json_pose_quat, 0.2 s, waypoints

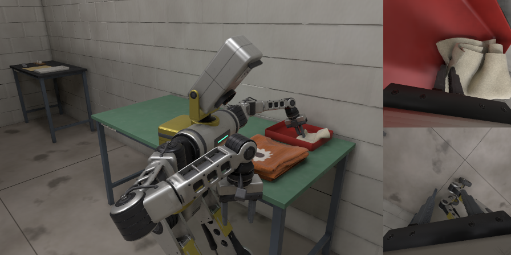R 297 -261 987, 0 0 -100, -76 -64 0, 59. L 212 786 827, 43 12 -90, 90 2 43, 8. Base. Camera 563 -862 1506, -52 77 -36, 83 55 -2
{"right": {"position": [0.297, -0.261, 0.987], "rotation": [0.000, 0.907, -0.422, -0.001], "gripper": 0.059}, "left": {"position": [0.212, 0.786, 0.827], "rotation": [0.115, 0.674, 0.703, 0.196], "gripper": 0.008}, "base": [0.000, 0.000, 0.000]}

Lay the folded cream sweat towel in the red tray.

{"right": {"position": [0.297, -0.260, 0.987], "rotation": [0.001, 0.908, -0.420, -0.001]}, "left": {"position": [0.205, 0.787, 0.852], "rotation": [0.113, 0.674, 0.703, 0.195], "gripper": 0.004}}
